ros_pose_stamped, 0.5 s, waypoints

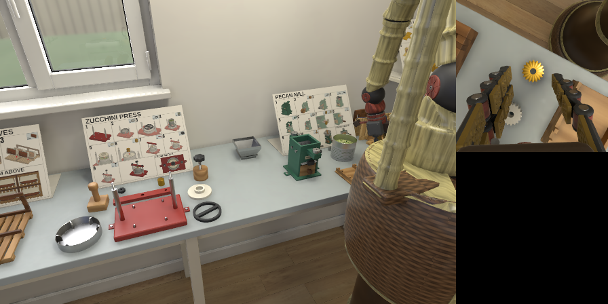R 398 -194 73, -26 -19 -95, -57 82 -1, 52. Base. Camera -458 631 690, 86 -18 -48, -22 -98 -4
pose: {position: {x: 0.3976, y: -0.1938, z: 0.0732}, orientation: {x: 0.296, y: -0.941, z: 0.053, w: 0.154}}
gripper: {position: 0.0522}
base: {forward: 0.0000, left: 0.0000, turn_left: 0.000}

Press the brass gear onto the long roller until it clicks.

pose: {position: {x: 0.3925, y: -0.1941, z: 0.0558}, orientation: {x: 0.296, y: -0.941, z: 0.052, w: 0.153}}
base: {forward: 0.0001, left: -0.0002, turn_left: 0.000}
